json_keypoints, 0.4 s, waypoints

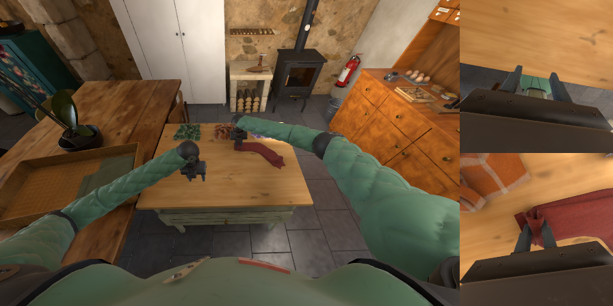R 886 -63 796, 0 -6 -100, 1 -100 6, 21. L 542 165 922, 0 0 -100, 1 -100 0, 56. Base. Head 0 50. Camera 141 2 1608, 64 0 -77, 0 -100 0
{"right": {"points": [885.4, -55.7, 915.5, 885.5, -42.0, 794.6, 886.0, -83.3, 796.9]}, "left": {"points": [542.2, 165.5, 1041.6, 542.8, 126.9, 921.8, 542.2, 203.1, 921.4]}, "base": [0.0, 0.0, 0.000], "head": [-0.002, 0.872]}

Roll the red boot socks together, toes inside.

{"right": {"points": [885.8, -63.2, 912.8, 885.8, -57.4, 792.1, 886.1, -84.8, 793.9]}, "left": {"points": [542.2, 165.4, 1041.6, 542.8, 126.8, 921.8, 542.2, 202.9, 921.5]}, "base": [0.1, 0.0, 0.000]}
